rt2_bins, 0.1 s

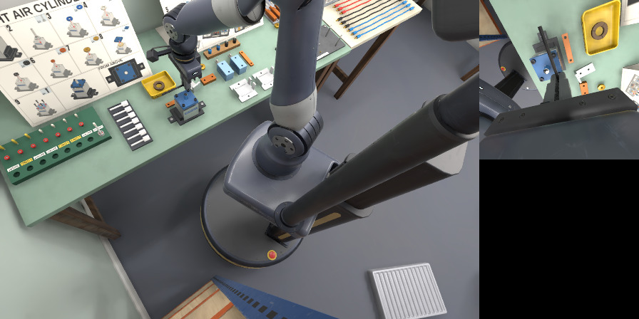R 426 -25 923, 1 0 -100, 92 -39 0, 4. Base. Camera 75 399 1608, 10 -40 -91, -85 -51 13

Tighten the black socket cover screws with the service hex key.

0 128 128 127 128 128 124 255 128 128 128
